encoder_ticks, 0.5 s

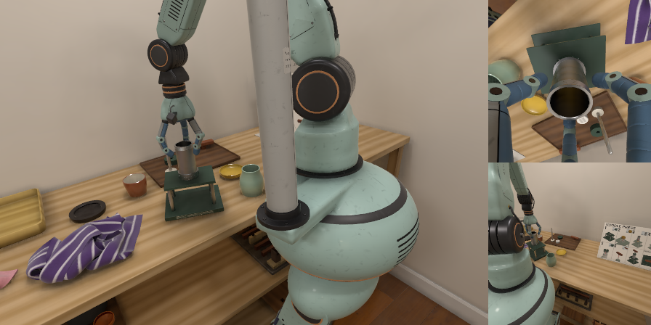R joints -21 15 129 -3 32 5, 345 133 991, 1 0 -100, 95 31 1, 63, tips 0 -39 147, 34 20 146, -34 20 147. Torso joints 322. Base. Camera -321 527 1300, 66 -61 -44, -70 -71 -7
1808,2219,3513,2019,2415,2104,63,0,-39,147,34,20,146,-34,20,147,322,0,0,2048

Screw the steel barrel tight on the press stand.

1807,2218,3515,2014,2413,1419,63,0,-40,147,35,20,146,-34,20,147,322,0,0,2048
